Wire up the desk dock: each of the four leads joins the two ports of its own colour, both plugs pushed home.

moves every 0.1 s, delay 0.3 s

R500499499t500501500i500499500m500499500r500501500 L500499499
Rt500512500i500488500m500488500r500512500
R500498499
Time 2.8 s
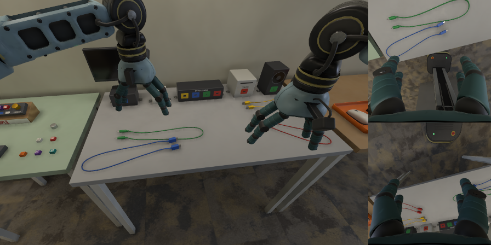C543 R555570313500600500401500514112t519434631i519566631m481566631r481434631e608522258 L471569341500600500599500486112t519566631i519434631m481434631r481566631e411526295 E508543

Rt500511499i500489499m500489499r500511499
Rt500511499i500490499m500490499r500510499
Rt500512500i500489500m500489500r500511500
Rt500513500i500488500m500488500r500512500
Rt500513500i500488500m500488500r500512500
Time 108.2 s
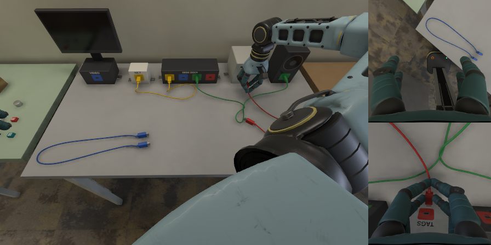C555 R566618377504600497400504494000t519499631i519507632m481511630r481486630e594536313 L396565286500600500577500564112t519566631i519434631m481434631r481566631e390522210 E460555

R503500510
R501499508
R500499507
R500499506
R500499505
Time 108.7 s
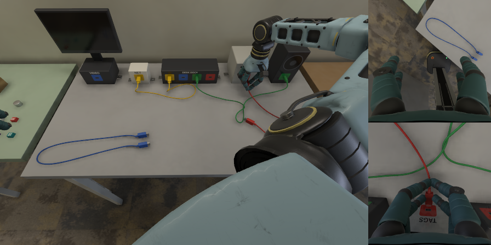C555 R567619381504600498400504494000t519499631i519507632m481511630r481486630e594539315 L396565286500600500577500564112t519566631i519434631m481434631r481566631e389522210 E460555

R500499505
R500499505
R500499506
R500499508
R500500509
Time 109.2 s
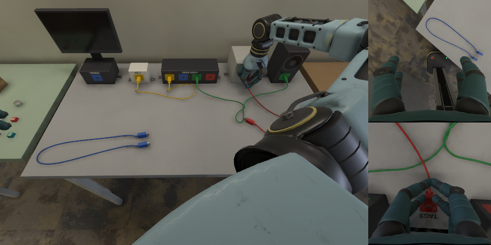C555 R567618384504600498400504494000t519499631i519507632m481511630r481486630e593542317 L396565286500600500577500564112t519566631i519434631m481434631r481566631e390522211 E460555

R500500511
R500500510
R500500509
hold
hold
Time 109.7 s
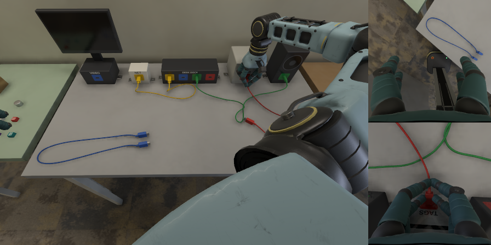C555 R567618386504600497400504494000t519499631i519507632m481512630r481486630e592545319 L396565286500600500577500564112t519566631i519434631m481434631r481566631e390522211 E460555

R500500508
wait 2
R500500504
R500500501
R500500498
R500500497
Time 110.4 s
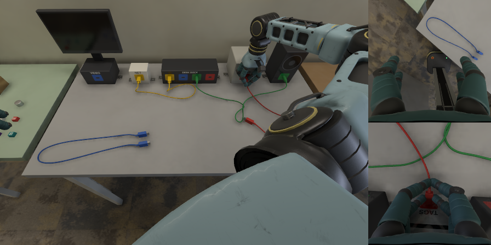C555 R567618387504600497400504495000t519499631i519507632m481512630r481486630e591546320 L396565287500600500577500564112t519566631i519434631m481434631r481566631e389522212 E460555

R500500497
hold
hold
hold
Ri500451445m500453454r500547456
